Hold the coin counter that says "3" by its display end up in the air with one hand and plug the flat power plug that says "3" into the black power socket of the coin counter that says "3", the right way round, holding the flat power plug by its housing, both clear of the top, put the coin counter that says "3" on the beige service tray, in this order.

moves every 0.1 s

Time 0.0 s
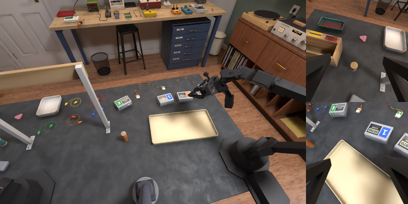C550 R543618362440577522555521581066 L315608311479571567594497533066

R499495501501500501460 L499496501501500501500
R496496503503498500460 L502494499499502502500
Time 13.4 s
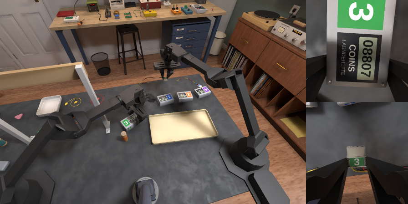C550 R518642419500599511402503479022 L472664357481598489443498582060

R510483462502504503500
R513487455502505502500
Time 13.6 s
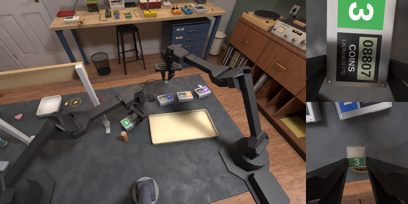C550 R520643414501600510402502482022 L472664357481597489443498582060

R515490449502506502500
R517492444502506502500
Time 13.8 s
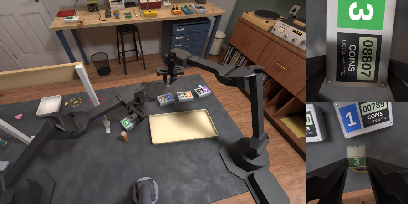C550 R522644406502600509401503485022 L472664357481597489443498582060

R519495440501506502500
R521496436501507502500
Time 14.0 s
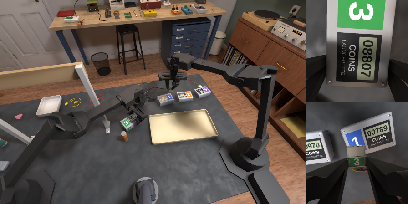C550 R525645396502600508401503489022 L472664357481597489443498582060

R521498434500508502500
R521498433500508502500
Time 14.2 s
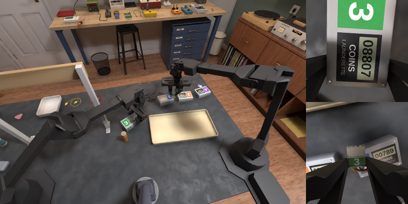C550 R529646385503600507400503494022 L472664357481598489443498582060

R520499432500507502500
R519500431499507502500
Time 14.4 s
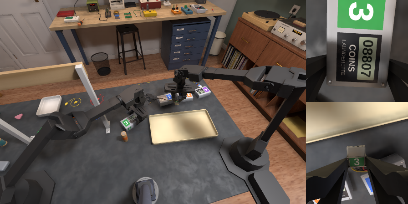C550 R533648374504600505400504499022 L472664357481598489443498582060

R519501432499508502500
R519503435499508502500
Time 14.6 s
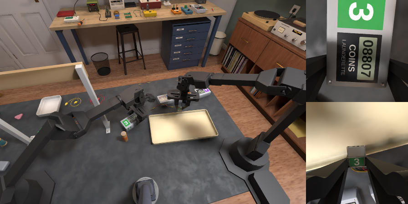C550 R536649363504600504400504504022 L472664357481598489443498582060

R517508444499507502500
R514515455500505502500
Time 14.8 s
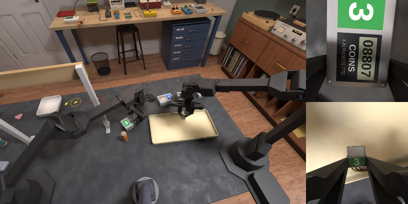C550 R539651353505600503400504508022 L472664357481598489443498582060

R509525471500502501500
R505533485500501500500
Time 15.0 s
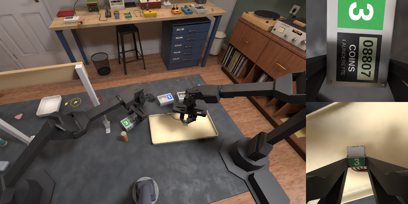C550 R541655347505600502401505511022 L472664357481598489443498582060

R502533494
R500531498
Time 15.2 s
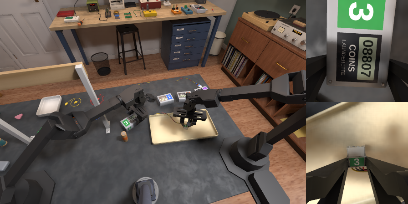C550 R542660346505600502401505511022 L472664357481598489443498582060

R499522499
R498514500501499500518
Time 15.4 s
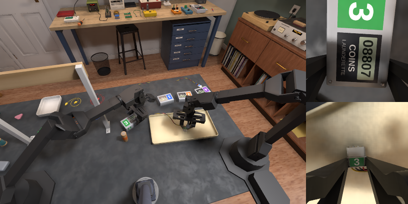C550 R542665345505600501401505511022 L472664357481598489443498582060

hold
hold
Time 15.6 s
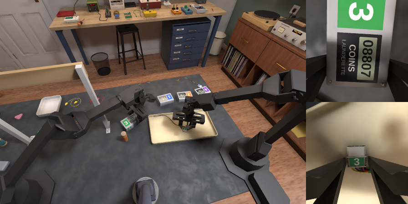C550 R542666346505600502401505511033 L472664357481598489443498582060

R500504499
R500503499499500500500
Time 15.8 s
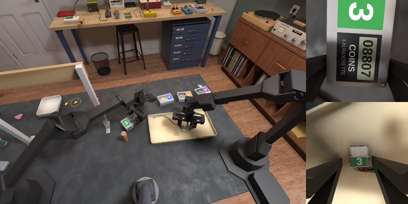C550 R542666346505600502401505511038 L472664357481598489443498582060

R498501500495500501500
R497498502489500502500
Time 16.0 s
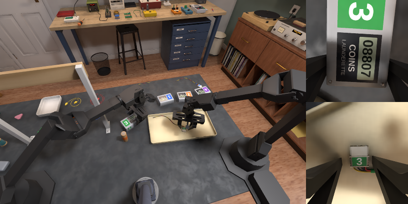C550 R541666346504600502401504510040 L472664357481598489443498582060

R498495503480501503500
R498491504474501504500
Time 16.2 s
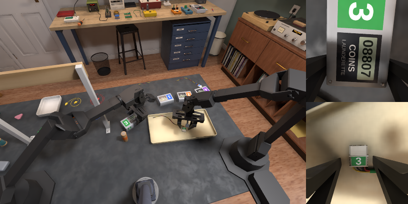C550 R541666346504600493401505509040 L472664357481598489443498582060

R497488504470502505500
R496487503469503506500
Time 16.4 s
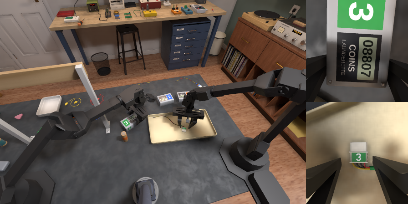C550 R542664346502597476400504508040 L472664357481598489443498582060

R496488502473502505500
R496490502478502504500
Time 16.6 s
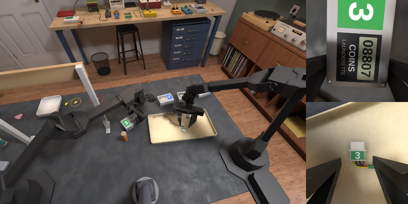C550 R542663346499592460400503508040 L472664357481598489443498582060

R496492502486501503500
hold
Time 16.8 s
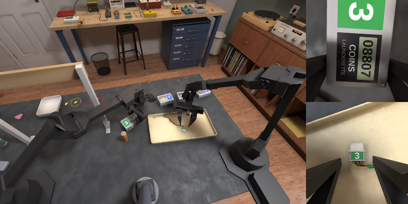C550 R542662346498587451400503509040 L472664357481598489443498582060

R496495503498501502500
hold
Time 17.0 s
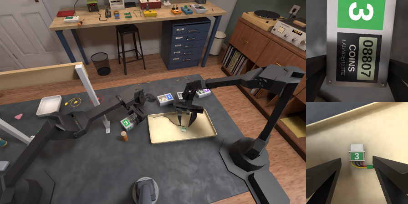C550 R542662346498586449400503509040 L472664357481598489443498582060

R497497502
R498499500501501501500
R499502498501502500500
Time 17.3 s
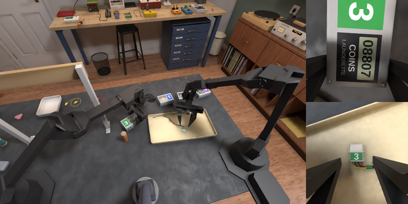C550 R542662346497586449400502509040 L472664357481598489443498582060

R499505496501503500500
R498507495502504500500
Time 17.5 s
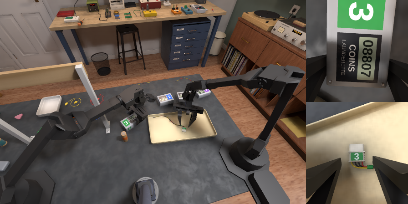C550 R542663346497586450401503511040 L472664357481598489443498582060

R498507495502504500500
R498506496
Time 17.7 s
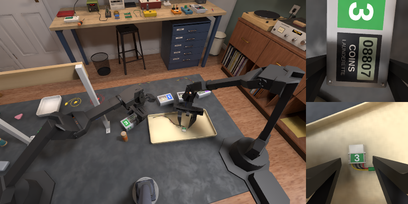C550 R542664345496587451401503513040 L472664357481598489443498582060

hold
hold
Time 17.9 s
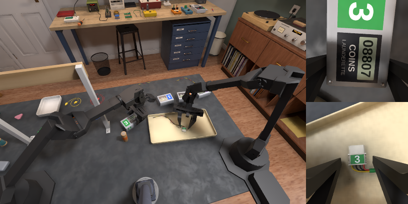C550 R542665345496587451401503514040 L472664357481598489443498582060

hold
hold
R498499499500501501460
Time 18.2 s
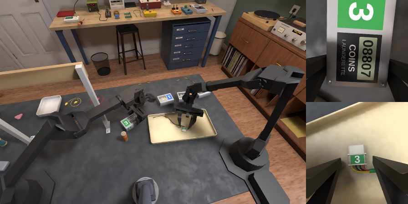C550 R542665344496587451401503514040 L472664357481598489443498582060

hold
hold
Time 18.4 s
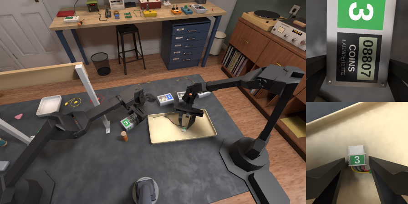C550 R542665344495587451401503514025 L472664357481598489443498582060

hold
hold
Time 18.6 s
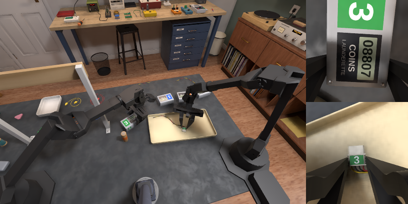C550 R542665344495587451401503514022 L472664357481598489443498582060

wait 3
R497491502502500501500 L504479502503500497500
R495483503502500502500 L505466501504500496500
R494471504 L507451499505498494500
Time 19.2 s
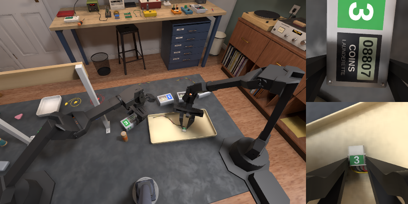C550 R542665344496587451401504515022 L472664357481597488443498582060

R493460504503499503500 L510436498507495492500
R493452504 L512428495507487491500
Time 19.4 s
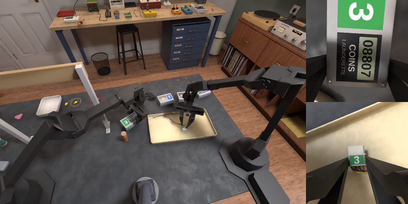C550 R541661344496587451401503515022 L473659356482598489441498581060

R493447503503500503500 L512431492506479491500
R493446503502502503500 L511442491504470492500
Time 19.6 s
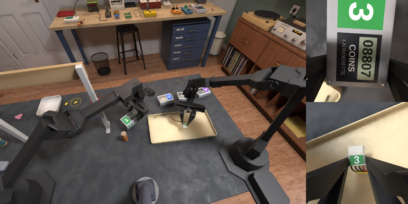C550 R541654344495587451401503515022 L474652355485598489433498574060

R492448503502505503500 L510453492503462493500
R490455503502511503500 L510462492502457494500
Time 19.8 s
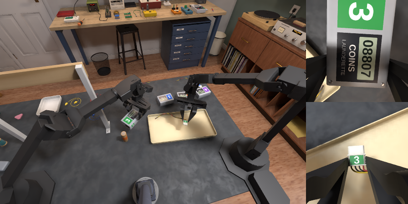C550 R540647345494587451401503517022 L475648353489599487419498559060

R488462503502517504500 L510467492501455495500
R487472503501523504500 L510468491501454495500
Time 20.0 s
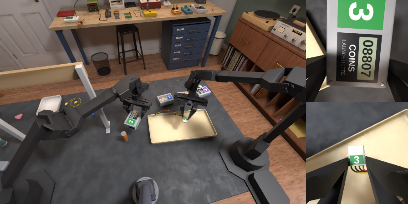C550 R539642344491587452403503525022 L477646352493599485406498535060

R486479503500527503500 L510469490500454495500
R484485504500530503500 L512468489501454494500
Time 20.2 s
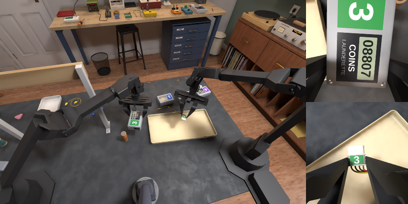C550 R537639345483587453408503539022 L478645350497598482400498509060

R484487503500532503500 L513467488501455494500
R483486503501532504500 L513467489501455494500
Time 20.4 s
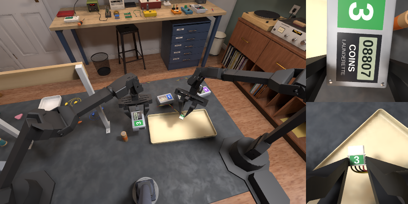C550 R534638345476587456416504554022 L479644348502598482402499481060

R482485503501532504500 L513468488501455494500
R482485504501532504500 L513469488501455494500
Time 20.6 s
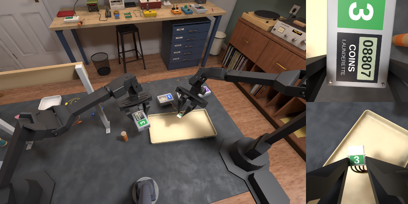C550 R532637346468586461428504569022 L481642347507598482410498456060

R481485504501532503500 L512469489502454494500
R481485504501531503500 L512469489502454494500
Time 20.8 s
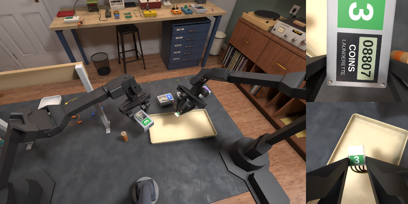C550 R529636347461586468442504581022 L482641345512598484425499434060

R481485503501530504500 L511469490502454494500
R481485503502525504500 L511469490502455494500
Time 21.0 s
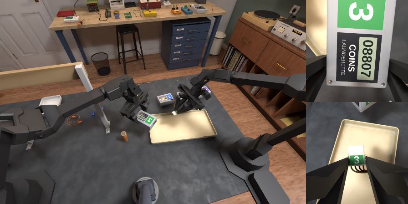C550 R527635347456586475457504590022 L484639343516598488446499416060

R480486503502521504500 L510469491502456494500
R478489502502514503500 L510470492502459495500
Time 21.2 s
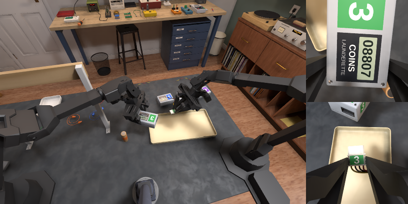C550 R524633348452586481470504595022 L485638342519598492471498404060

R477492501502508502500 L511472493502464495500
R477492500 L512478496502473496500
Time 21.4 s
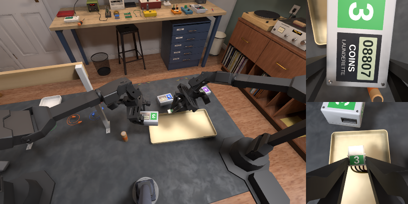C550 R522633348451586484475504597022 L486637341520598496488498401060

R478494500 L512484498502481496500
R482494501 L509485500
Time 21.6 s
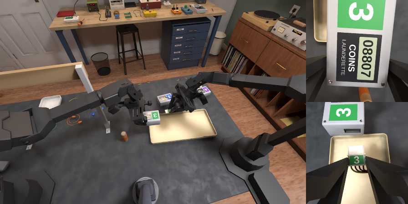C550 R518633347451586485476504597022 L488637340521598499506498400060

R486494501 L507486502503495497500
R490494502 L505486502
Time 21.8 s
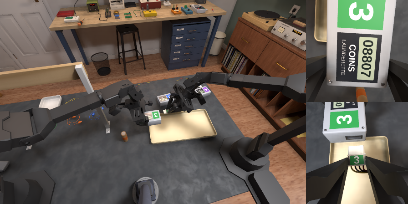C550 R516633347451586485476503597022 L489636340521598500510498401060

hold
L504487501
